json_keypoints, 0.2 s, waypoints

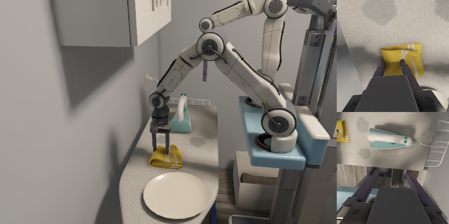R 540 -246 1143, 0 0 -100, 0 -100 0, 80. L 704 93 907, 0 0 -100, -100 0 0, 42. Camera 517 1032 1540, 15 -89 -42, -99 -16 -1
{"right": {"points": [540.1, -246.3, 1263.3, 540.1, -196.3, 1143.3, 540.1, -296.3, 1143.3]}, "left": {"points": [704.6, 93.1, 1027.4, 673.5, 93.2, 907.4, 735.0, 93.1, 907.3]}}

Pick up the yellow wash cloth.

{"right": {"points": [539.7, -245.8, 1263.5, 539.7, -195.8, 1143.5, 539.7, -295.8, 1143.5]}, "left": {"points": [704.6, 93.2, 1023.9, 678.3, 93.4, 904.1, 729.8, 93.3, 903.8]}}
